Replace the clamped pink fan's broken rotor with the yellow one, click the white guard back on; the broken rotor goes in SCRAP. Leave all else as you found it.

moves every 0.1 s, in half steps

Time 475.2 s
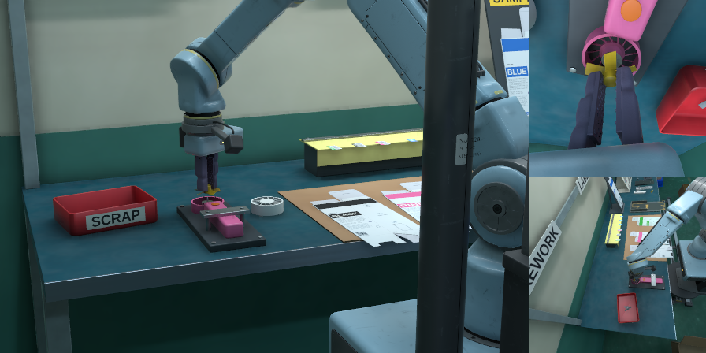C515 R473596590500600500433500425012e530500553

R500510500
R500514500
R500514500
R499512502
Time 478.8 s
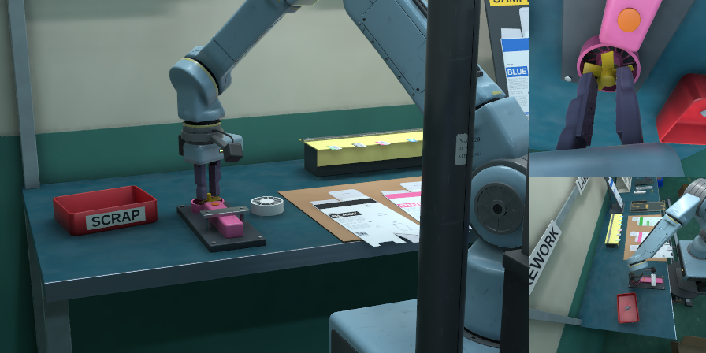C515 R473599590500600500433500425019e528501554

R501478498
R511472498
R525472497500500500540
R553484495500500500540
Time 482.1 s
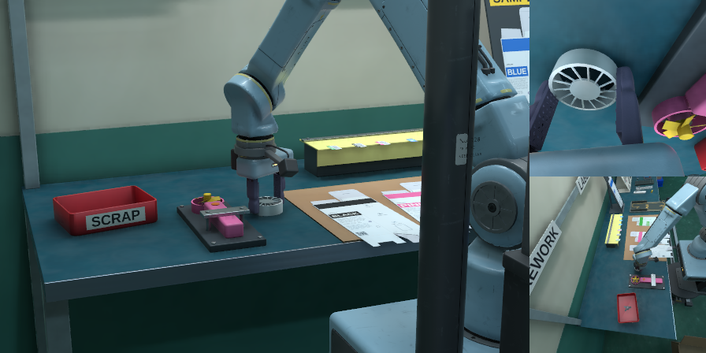C515 R495606591500600500433500425054e538496555

R500488500
R500472500
R497448498
R489434498
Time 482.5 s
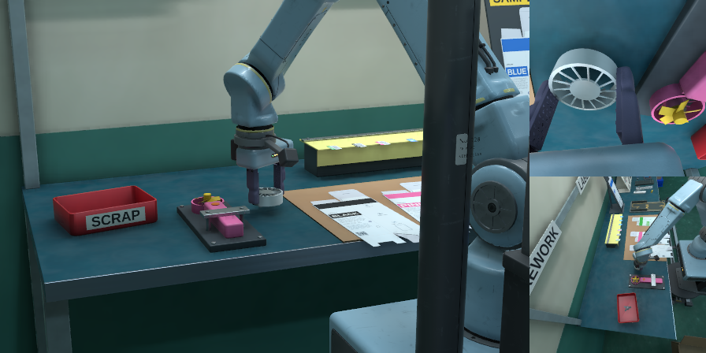C515 R494600591500600500434500425054e540494553

R465440495
R442462491
R417484485
R409496483
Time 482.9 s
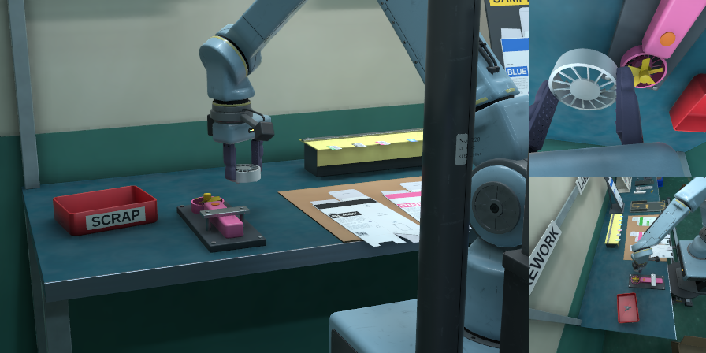C515 R485591589500600500434500425054e537494550

R421504486
R443508490
R470516495
R491522499
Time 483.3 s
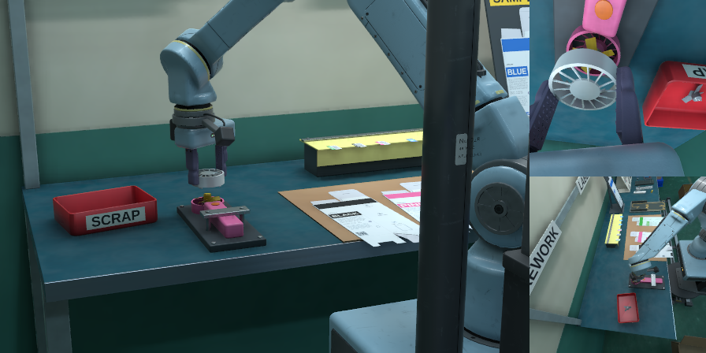C515 R470593586501600500434500425054e529499550

R499514502
R500504500
hold
R500500500
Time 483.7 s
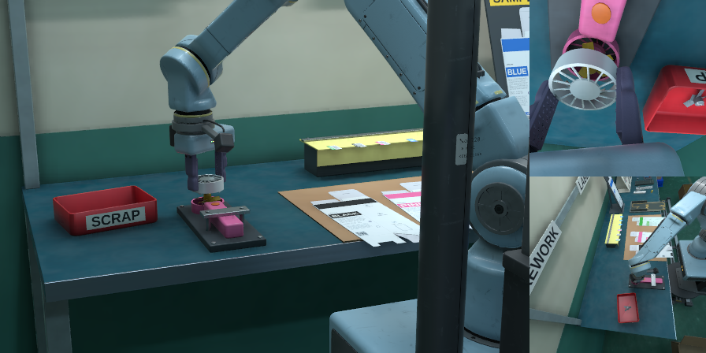C515 R470595587500600500434500425054e528500551

R500502500
R500510500
R500518500
R499520502
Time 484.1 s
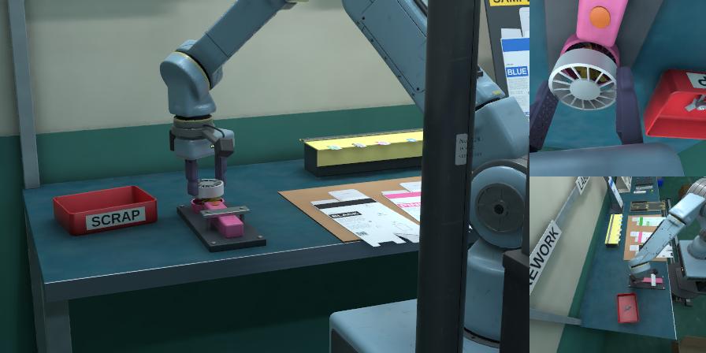C515 R470597587500600500434500425054e527501551

R500516500
R501514498
R501510498
R500506500
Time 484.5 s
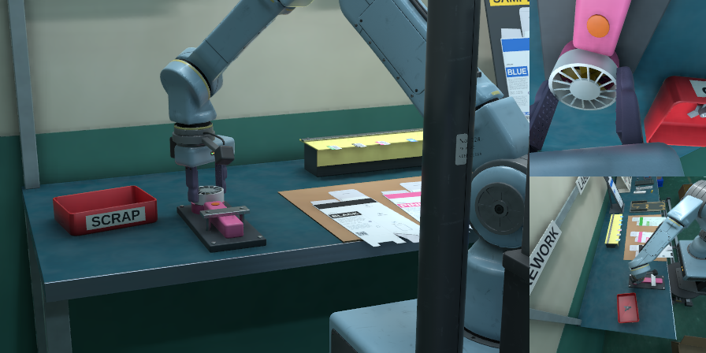C515 R470600586500600500433500425054e527502552

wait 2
R500512500
R500520500
R500530500
R500536500
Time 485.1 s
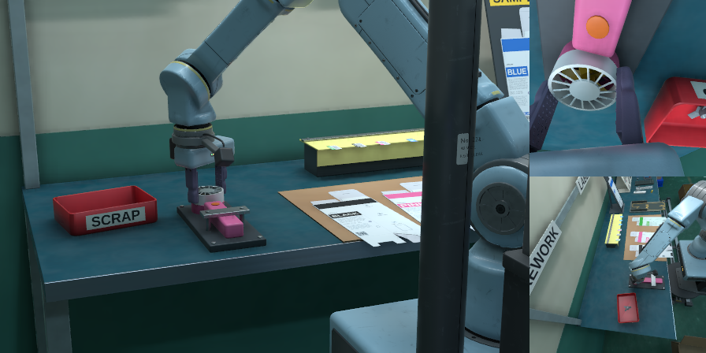C515 R470601586501600502434502425055e526502552

R500534500
hold
hold
R500520500
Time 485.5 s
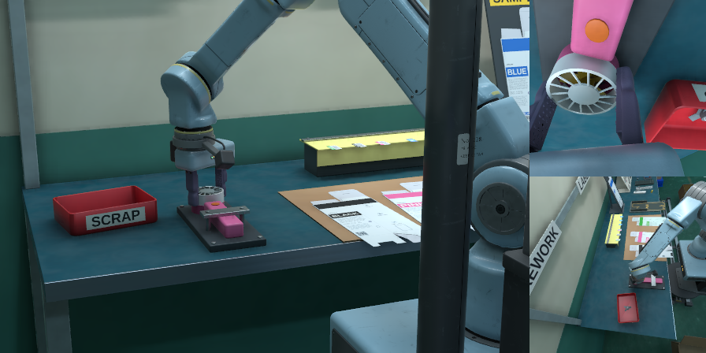C515 R470601587500600501434501425054e526503552

R500514500
R500508500
R498502499
hold
hold
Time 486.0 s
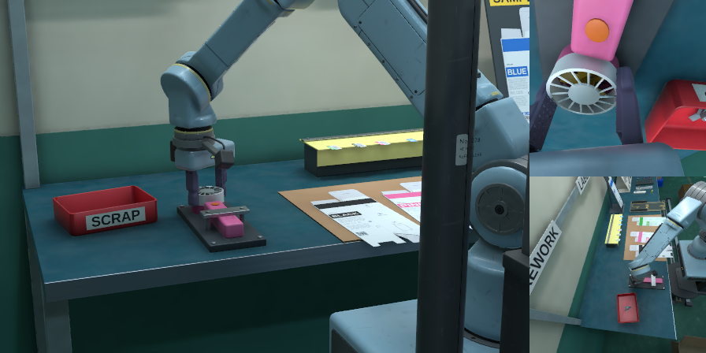C515 R470601587500600500433500425054e526502552

R498502499498500499510
R498502499498500499509
hold
hold
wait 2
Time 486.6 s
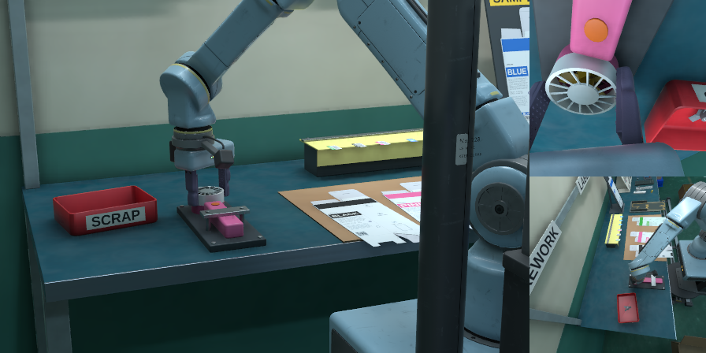C515 R469601586501600500433500425063e526503552

R499498497
R498490496
R497474498
R498462499
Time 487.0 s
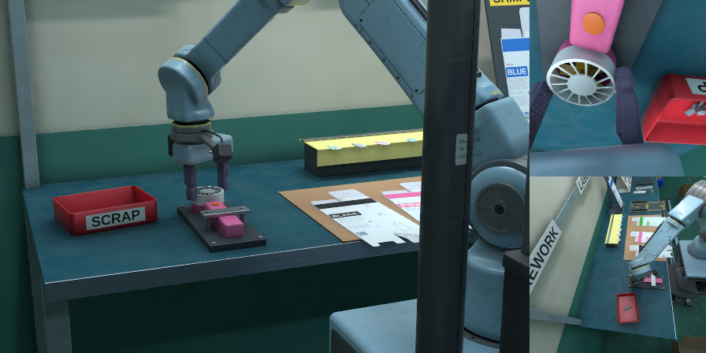C515 R469598586501600500434500425063e526502552

R500464500
R503474502
R514486516
R525496528
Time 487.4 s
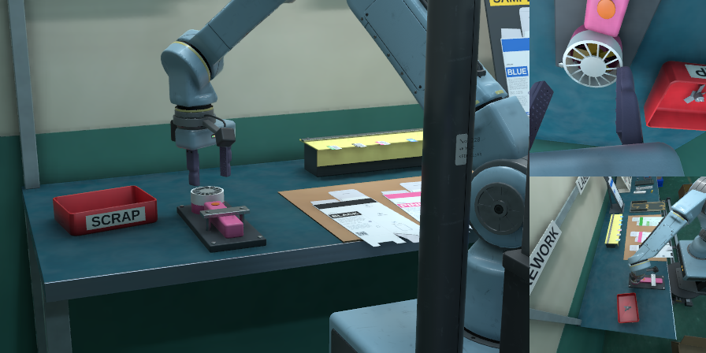C515 R471593588501600500434500425063e529499551

R527506532
R523512524
R511518512
R504522505
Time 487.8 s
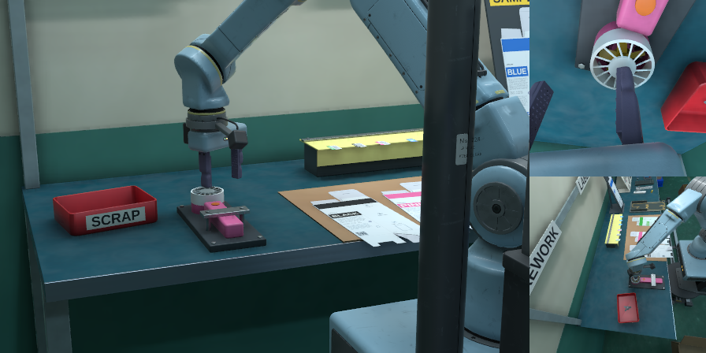C515 R475596592500600500434500425063e531500553

R500526500
R500528500
R500534500
R500544500
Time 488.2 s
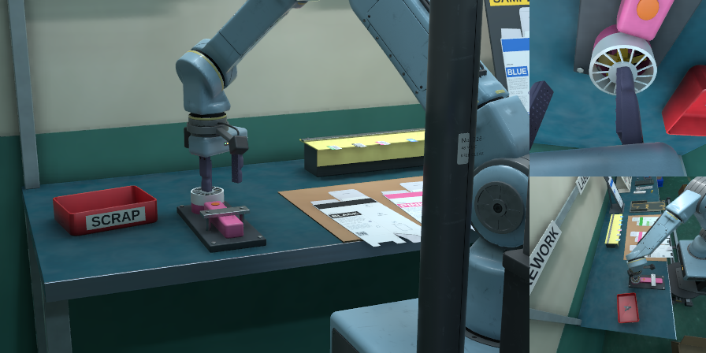C515 R475597592500600500434500425063e530500554

R500546500
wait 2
R500536500
R500522500
R499498497
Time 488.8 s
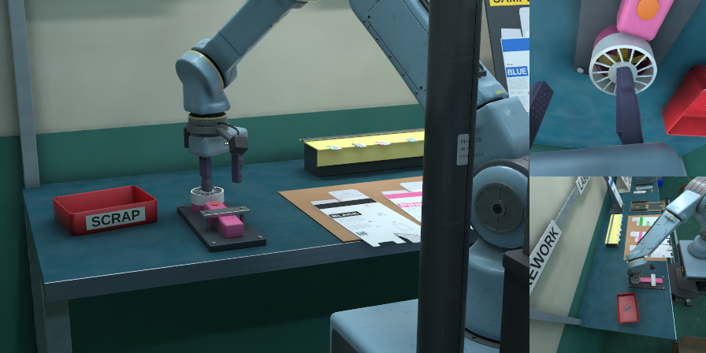C515 R475597592500600500434500425063e530501554

R500470493
R498448473
R499442452502500501509
R499452442
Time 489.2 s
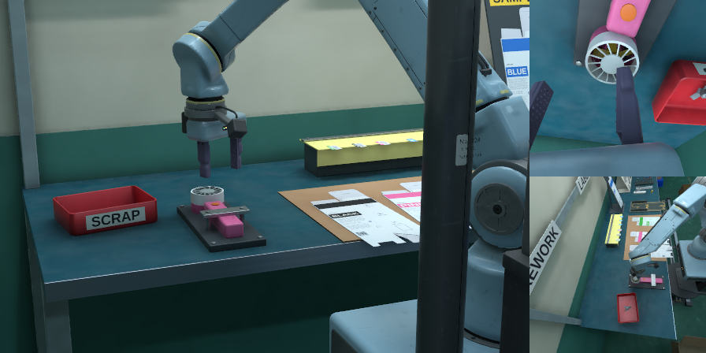C515 R475588587500600500434500425065e533496549

R498460444
R498472458
R500484474
R500492488
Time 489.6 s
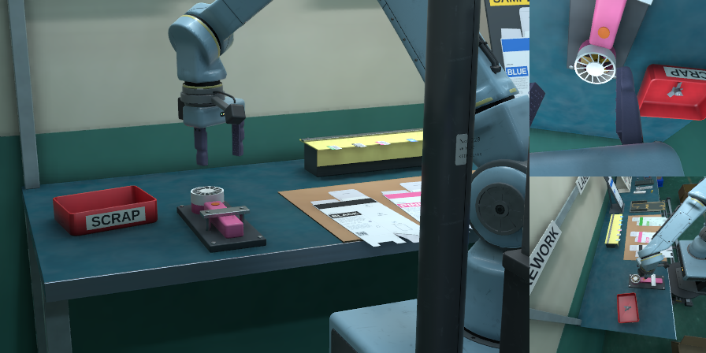C515 R475582577500600500433500425072e536491542

hold
hold
hold
hold
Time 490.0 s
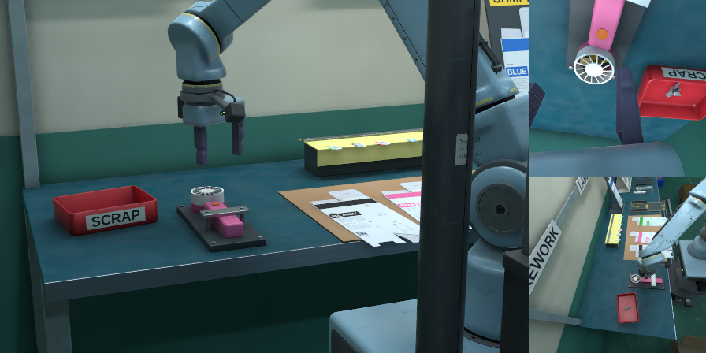C515 R475581577500600500433500425072e537491542

hold
hold
hold
hold
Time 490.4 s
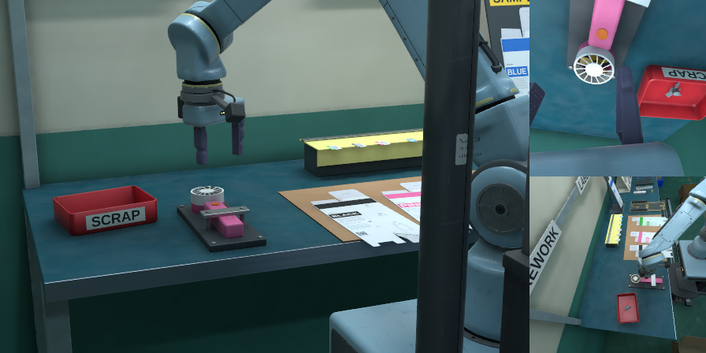C515 R475581577500600500433500425072e536491542

done
